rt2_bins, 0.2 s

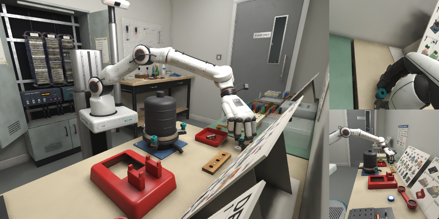R 815 320 28, 2 7 -100, 88 -47 -1, 26, tips 21 42 176, 34 89 178, 9 89 178, -14 57 94, -30 56 85. Base. Camera 1123 -361 361, -74 61 -29, 63 77 1

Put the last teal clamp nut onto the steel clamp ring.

0 128 128 128 128 128 128 220 128 130 128 128 126 128 128 126 128 128 128 128 128 128 128 128 128 128
